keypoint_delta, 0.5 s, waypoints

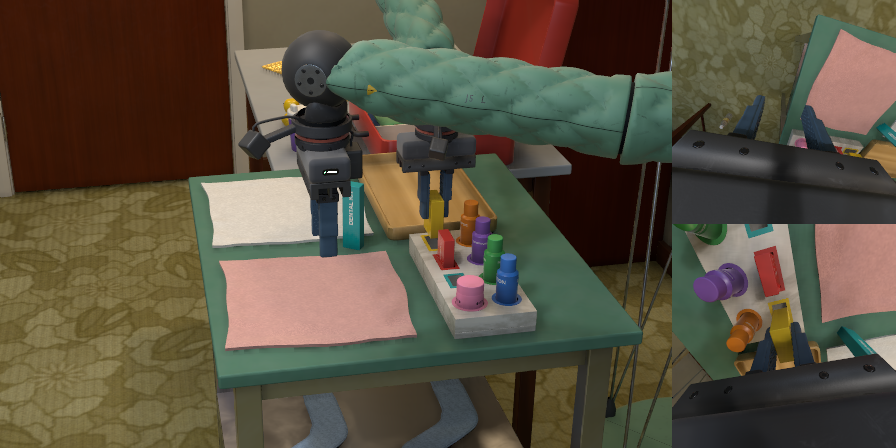R 142 716 1556, 0 100 0, -98 0 -18, 19. L -21 592 1213, 0 100 0, -17 0 98, 50. Camera 805, 0 43 90, 100 1 0

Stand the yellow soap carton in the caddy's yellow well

R501505500495501500506501502 L500500500
